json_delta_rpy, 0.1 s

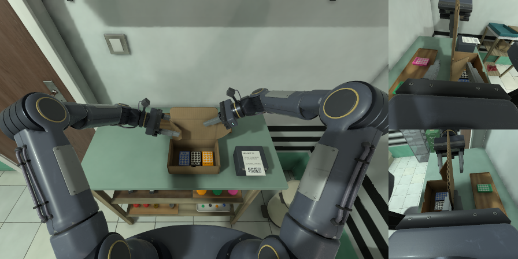R 538 -50 187, 1 85 -53, 100 -1 0, 3. L 534 73 161, -1 -94 -34, -100 1 0, 64. Base. Head 0 50. Camera 51 0 725, 64 0 -77, 0 -100 0

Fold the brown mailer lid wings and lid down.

{"right": {"grip": 0.00}}
